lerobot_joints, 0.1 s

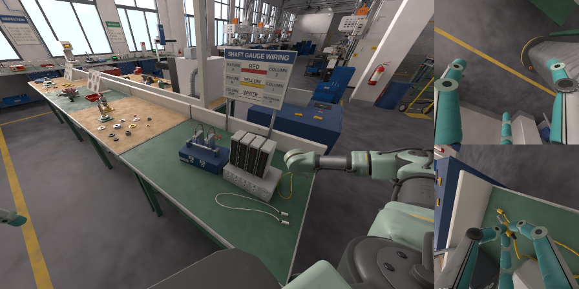R joints 76 83 -105 110 61 -97 -32, 396 -643 118, 22 -70 -68, -19 65 -74, 8, tips 0 -8 145, 13 5 147, -13 5 146. L joints 125 65 -103 112 -115 127 -88, 399 354 359, 0 0 -100, 0 -100 0, 142, tips 0 82 147, 71 -41 147, -71 -41 147. Torso joints 455. Base. Head -24 37. Camera 103 -37 656, 73 -33 -60, -41 -91 0
{"right_j1.pos": 76.4, "right_j2.pos": 82.7, "right_j3.pos": -104.6, "right_j4.pos": 109.8, "right_j5.pos": 60.8, "right_j6.pos": -97.3, "right_j7.pos": -32.4, "right_grip.pos": 6, "right_thumb_x.pos": 0.0, "right_thumb_y.pos": -8.3, "right_thumb_z.pos": 145.0, "right_index_x.pos": 13.1, "right_index_y.pos": 4.8, "right_index_z.pos": 146.5, "right_middle_x.pos": -12.9, "right_middle_y.pos": 5.4, "right_middle_z.pos": 146.1, "left_j1.pos": 125.2, "left_j2.pos": 64.9, "left_j3.pos": -103.4, "left_j4.pos": 112.1, "left_j5.pos": -114.5, "left_j6.pos": 127.1, "left_j7.pos": -87.6, "left_grip.pos": 100, "left_thumb_x.pos": 0.0, "left_thumb_y.pos": 82.0, "left_thumb_z.pos": 146.6, "left_index_x.pos": 71.1, "left_index_y.pos": -41.0, "left_index_z.pos": 146.5, "left_middle_x.pos": -71.1, "left_middle_y.pos": -41.0, "left_middle_z.pos": 146.5, "t1.pos": 455.2, "forward.pos": 0.0, "left.pos": 0.0, "turn_left.pos": 0.0, "pan.pos": -24.3, "tilt.pos": 36.6}

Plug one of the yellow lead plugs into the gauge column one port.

{"right_j1.pos": 75.9, "right_j2.pos": 81.3, "right_j3.pos": -104.5, "right_j4.pos": 123.9, "right_j5.pos": 78.3, "right_j6.pos": -120.0, "right_j7.pos": -7.0, "right_grip.pos": 0, "right_thumb_x.pos": 0.0, "right_thumb_y.pos": -5.5, "right_thumb_z.pos": 143.6, "right_index_x.pos": 4.4, "right_index_y.pos": 1.9, "right_index_z.pos": 142.0, "right_middle_x.pos": -3.8, "right_middle_y.pos": 2.3, "right_middle_z.pos": 141.8, "left_j1.pos": 125.2, "left_j2.pos": 64.8, "left_j3.pos": -103.4, "left_j4.pos": 112.0, "left_j5.pos": -114.5, "left_j6.pos": 127.1, "left_j7.pos": -87.6, "left_grip.pos": 100, "left_thumb_x.pos": 0.0, "left_thumb_y.pos": 82.0, "left_thumb_z.pos": 146.6, "left_index_x.pos": 71.1, "left_index_y.pos": -41.1, "left_index_z.pos": 146.5, "left_middle_x.pos": -71.1, "left_middle_y.pos": -41.0, "left_middle_z.pos": 146.5, "t1.pos": 455.2, "forward.pos": 0.0, "left.pos": 0.0, "turn_left.pos": 0.0, "pan.pos": -24.3, "tilt.pos": 36.6}
